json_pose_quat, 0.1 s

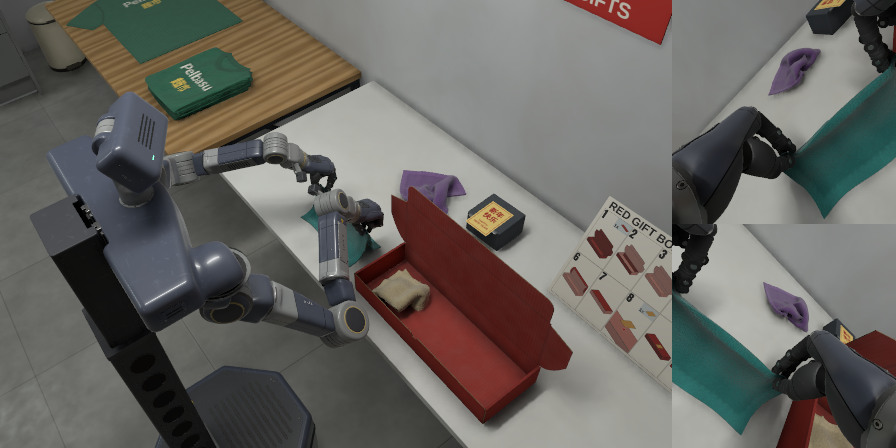R 556 -32 95, 4 0 -100, 99 16 4, 2, tips 15 35 126, 25 51 126, 7 54 126, -10 40 66, -21 39 60. L 559 163 97, 4 -1 -100, -98 19 -4, 1, tips 14 -35 125, 24 -49 125, 6 -52 126, -10 -41 65, -21 -39 59. Base. Camera -96 -964 1382, 35 57 -74, 81 -58 -7
{"right": {"position": [0.556, -0.032, 0.095], "rotation": [0.014, 0.650, 0.760, 0.014], "gripper": 0.002, "thumb": [0.015, 0.035, 0.126], "index": [0.025, 0.051, 0.126], "middle": [0.007, 0.054, 0.126], "ring": [-0.010, 0.040, 0.066], "little": [-0.021, 0.039, 0.060]}, "left": {"position": [0.559, 0.163, 0.097], "rotation": [0.012, -0.637, 0.770, -0.018], "gripper": 0.001, "thumb": [0.014, -0.035, 0.125], "index": [0.024, -0.049, 0.125], "middle": [0.006, -0.052, 0.126], "ring": [-0.010, -0.041, 0.065], "little": [-0.021, -0.039, 0.059]}, "base": [0.000, 0.000, 0.000]}

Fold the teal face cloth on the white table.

{"right": {"position": [0.570, -0.023, 0.132], "rotation": [0.020, 0.646, 0.763, 0.021], "gripper": 0.000, "thumb": [0.015, 0.041, 0.124], "index": [0.024, 0.047, 0.125], "middle": [0.007, 0.049, 0.125], "little": [-0.021, 0.039, 0.059]}, "left": {"position": [0.571, 0.171, 0.132], "rotation": [0.020, -0.640, 0.767, -0.023], "gripper": 0.000, "thumb": [0.016, -0.054, 0.119], "index": [0.021, -0.041, 0.123], "middle": [0.006, -0.043, 0.122], "ring": [-0.010, -0.041, 0.062], "little": [-0.021, -0.039, 0.057]}}
